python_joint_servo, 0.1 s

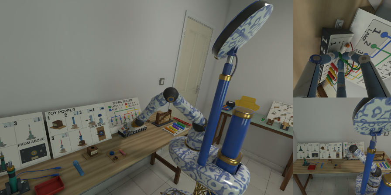R joints -64 47 -30 111 -89 22 147, 577 222 66, 74 -21 -64, 62 -17 77, 11, tips 0 -19 146, 11 2 143, -11 2 143. Torso joints 515. Base. Camera -314 988 711, 65 -70 -29, -70 -70 13
arm.servo_j([-1.117, 0.822, -0.530, 1.938, -1.560, 0.380, 2.566])
arm.gripper.move(0.011)
arm.move_thumb(0.000, -0.019, 0.146)
arm.move_index(0.011, 0.002, 0.143)
arm.move_middle(-0.011, 0.002, 0.143)
torso.move(0.515)
base.move(0.000, 0.000, 0.000)

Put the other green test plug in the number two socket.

arm.servo_j([-1.115, 0.834, -0.530, 1.935, -1.573, 0.375, 2.584])
arm.gripper.move(0.000)
arm.move_index(-0.004, 0.000, 0.135)
arm.move_middle(0.004, 0.000, 0.135)
